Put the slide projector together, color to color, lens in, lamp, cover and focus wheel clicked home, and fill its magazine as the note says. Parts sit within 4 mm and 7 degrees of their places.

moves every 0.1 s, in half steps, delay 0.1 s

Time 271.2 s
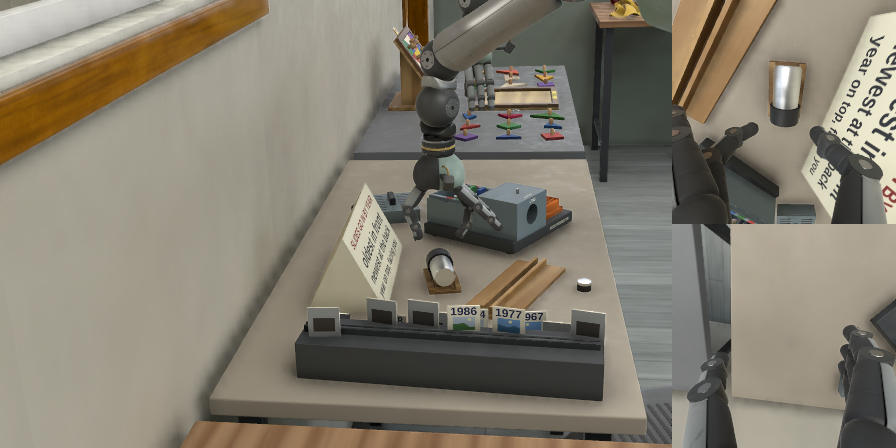C520 R574625810500600499509499400126t500425645i523574647m500574647r477574647e626525855 L538651654500600499400500497059t500540645i523397629m500463646r477397629e590536622

hold
hold
L502506499
L502516499
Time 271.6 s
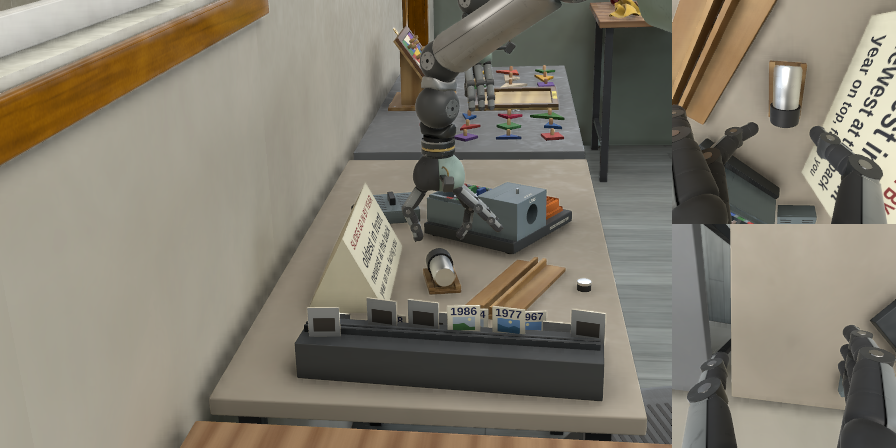C520 R574625810500600499509499400126t500425645i523574647m500574647r477574647e626525855 L538652654500600499400500498059t500540645i523397629m500463646r477397629e590536622

L502532499
L502546499498498501500
L502548499
L502542499500500500500
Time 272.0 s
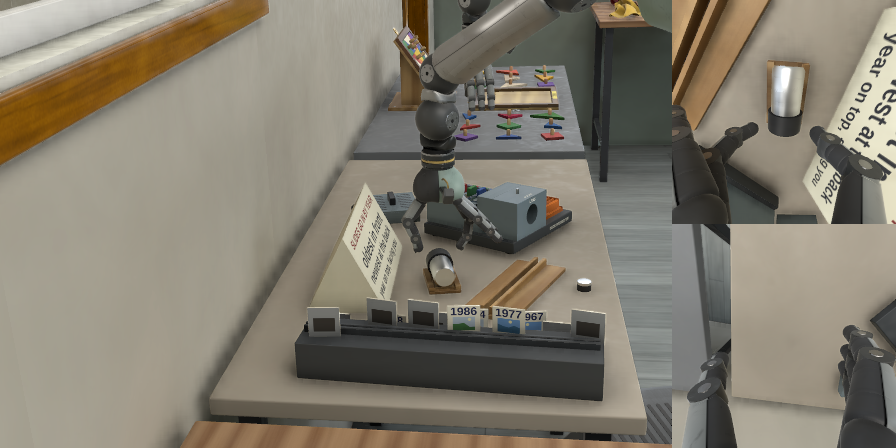C520 R575625810500600499509499400126t500425645i523574647m500574647r477574647e626525855 L538658654500600499400500497059t500540645i523397629m500463646r477397629e589541625

L502526499
L503514501
L503506498
hold
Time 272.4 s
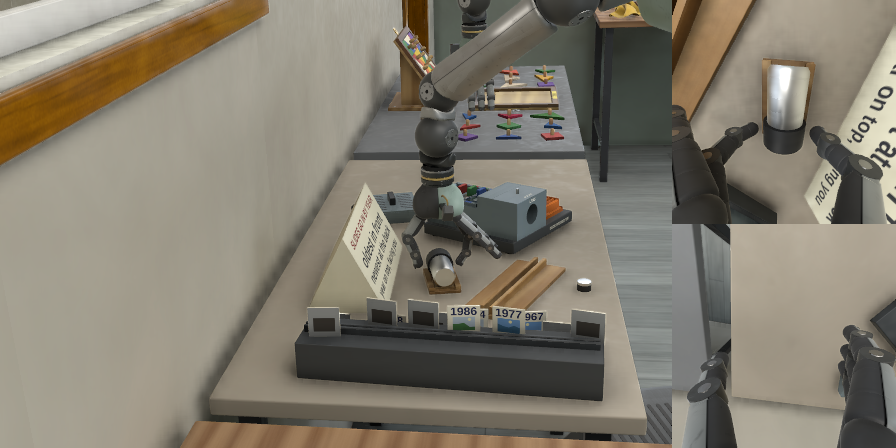C520 R574625810500600499509499400126t500425645i523574647m500574647r477574647e626525855 L538665654500600499400500497059t500540645i523397629m500463646r477397629e589546627

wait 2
Lt500498500m500502500
Lt500495500m500505500
Lt500491500m500508500
Lt500493500m500505500
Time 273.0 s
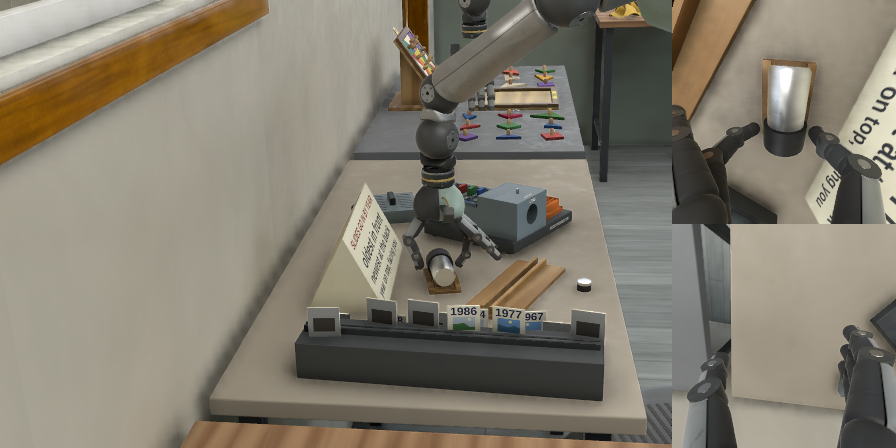C520 R574625810500600499509499400126t500425645i523574647m500574647r477574647e626525855 L538666654500600499400500497054t500537645i523397629m500465646r477397629e589546627

Lm500505500
Lt500495500m500505500
Lt500489498i500502502m500516496r500502502
Lt500479493i500505504m500532488r500505504
Lt500472489i500506505m500541480r500506505
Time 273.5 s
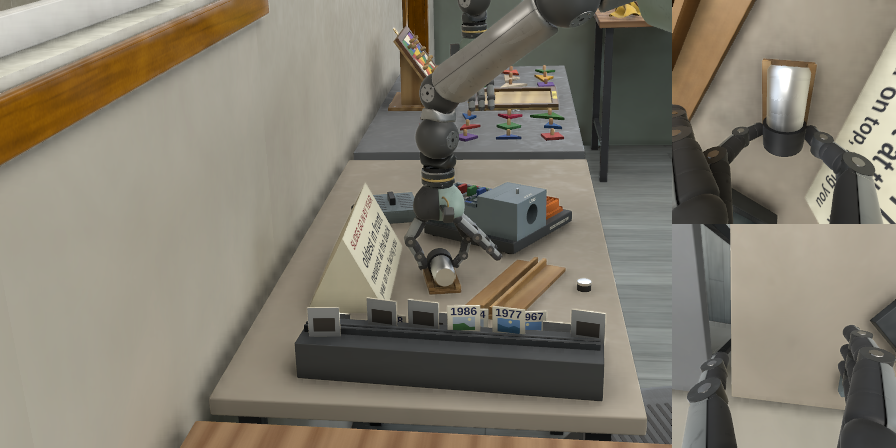C520 R575625810500600499509499400126t500425645i523574647m500574647r477574647e626525855 L538666654500600499400500497042t500531645i523398630m500471646r477398630e589546627

Lt500474490i500506505m500538483r500506505
Lt500475491i500506505m500537484r500506505
Lt500476492i500506505m500536485r500506505
Lt500477492i500507505m500535486r500506504
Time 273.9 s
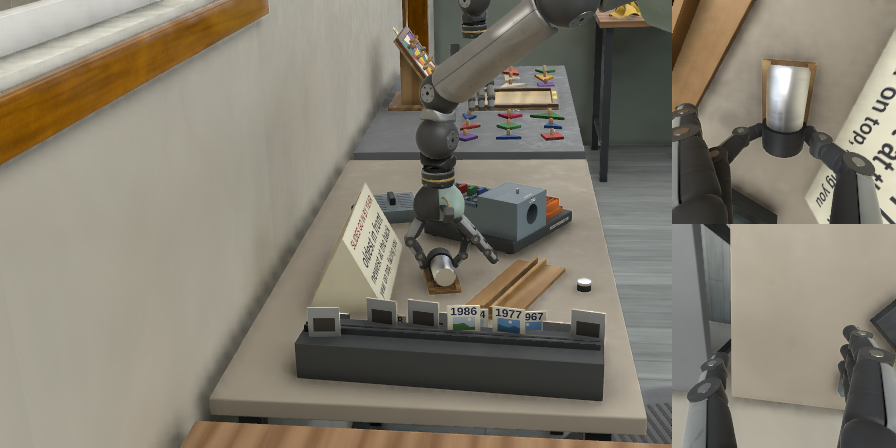C520 R574625810500600499509499400126t500425645i523574647m500574647r477574647e626525855 L538666654500600499400500497040t500529644i523405636m500471646r477406636e589546627

Lt500478493r500504503
Ri500505498r500505498 Lm500535487r500503502
Ri500514493r500514493 Li500502501r500503502
Ri500523487r500523487 Li500502501r500501501
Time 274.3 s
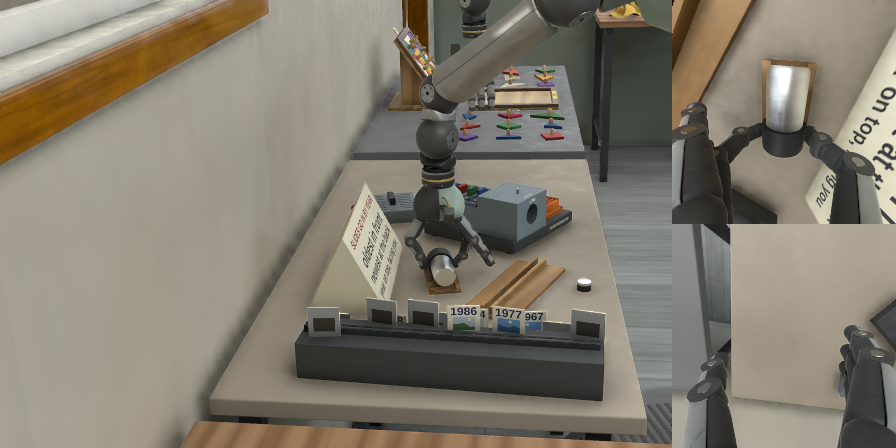C520 R574625810500600499509499400126t500425645i523576646m500574647r477576646e626525855 L538666654500600499400500497041t500529644i523411640m500471646r477411640e589546627

Li500503502m500535486r500501501
Ri500513491r500513491 Li500504502
Ri500509493r500509493 Lr500500499
hold
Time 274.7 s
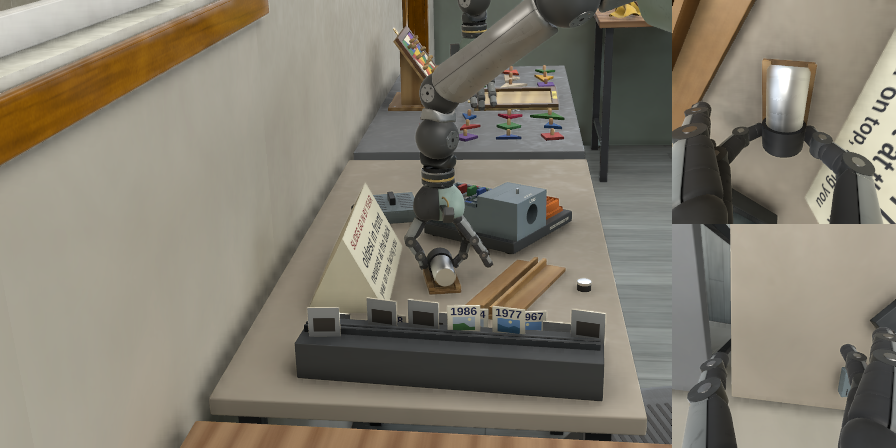C520 R575625810500600499509499400126t500424645i523598633m500574647r477598633e626525855 L538666654500600499400500497041t500529644i523415642m500471646r477412641e589546627

Li500502501r500501500
R502498496500498500500t500502500m500499500 L502496499i500503501r500506503
R498500488500492500500t500505500m500495500 L503492498m500534487r500507504
R493504472500480500500t500508500m500492500 L503484498t500479493i500503501m500533487r500506503
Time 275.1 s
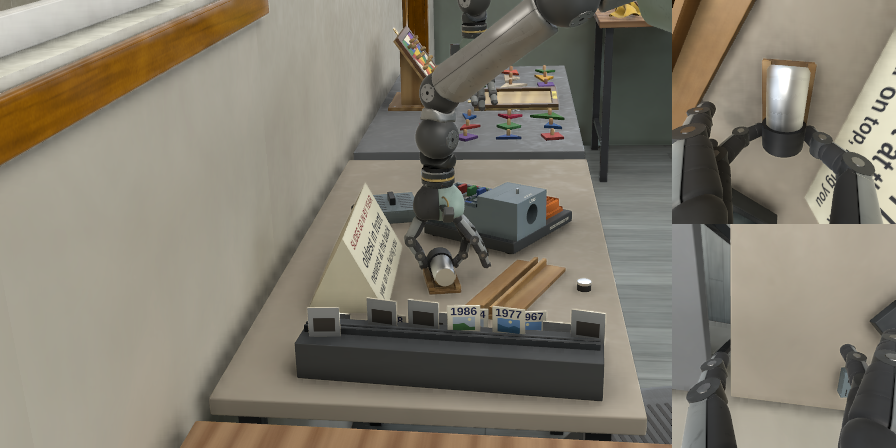C520 R574625810500600499511499401126t500426645i523603629m500573647r477603629e626525854 L538665654500600499400500497041t500529644i523419644m500471646r477416642e589546627

R484510447499460503500t500510500m500490500e448500474 L503468498500502500500t500479494i500503501m500533488r500505502
R474516423499442503500t500510500m500490500e427502461 L507452500500504500500
R467520402498424501500t500509500m500490500e405494442 L516440504499516498500
R460522389497412502500t500507499m500489499e398492427 L531434505498530497500
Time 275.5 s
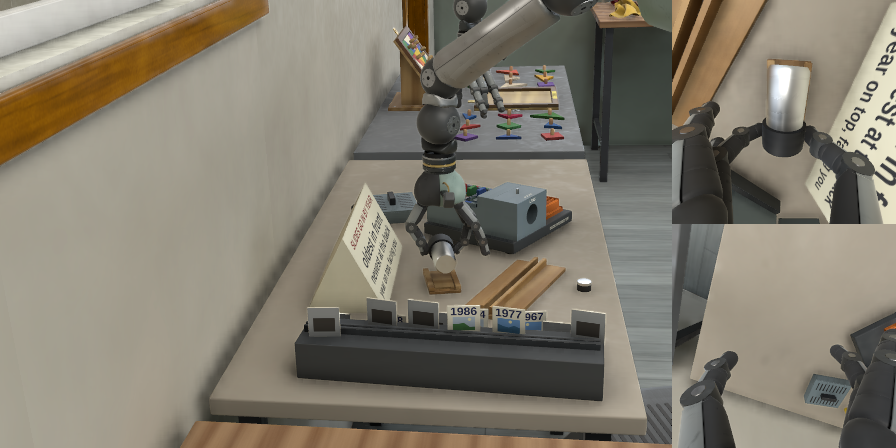C520 R570629797500600499544499410106t500437646i523603629m500560647r477603629e616525849 L539658654500600499400500500041t500530644i523422645m500471646r477422645e589541625

R459526383498408504500t500506499m500489499e398494413 L548436512497546495500t500480494m500532488
R461526384498408504500t500506500m500489500 L564444516496562493500m500531489e506456483
R460524382497408502500t500507500m500490500 L577454523496578493500e506460487
R462524386497412502500t500508500m500489500 L587468524495588491500e502462499
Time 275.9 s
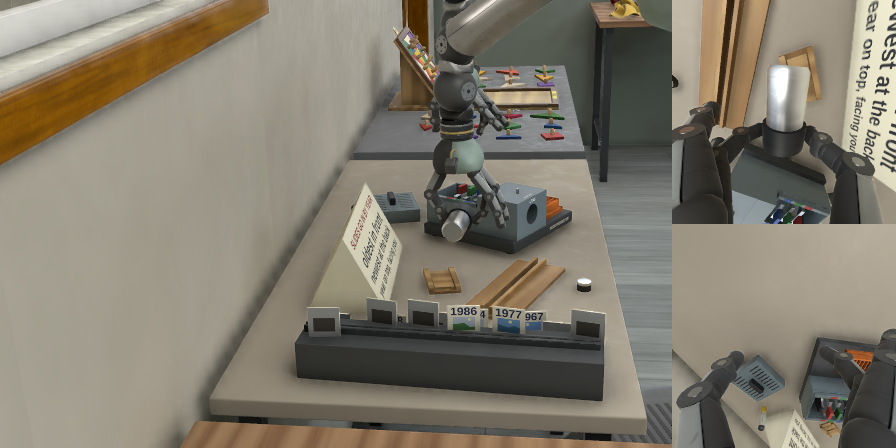C520 R560635772500600497592499461085t500444645i523603629m500547646r477603629e594524831 L550645657503600495408504539041t500530644i523422645m500471646r477422645e591529620

R459524383497410502500t500509500m500489500 L591470526494594490500e502478499
R459526388496408500500t500509500m500488500 L593474525492594491500e502500496
R461526387496408500500t500509500m500495500 L596476526492594493500e499498503
R461528391497412502500t500509500m500495500 L591472526491592496500e492480518
